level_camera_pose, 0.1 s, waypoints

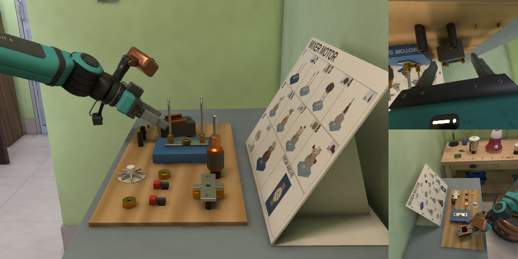R -99 315 953, 77 59 22, -28 0 96, 80. Camera 379, -1 34 94, 100 3 0
R475579488577559522472500596080

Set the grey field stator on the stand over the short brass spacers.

R481583490577559523471501596080
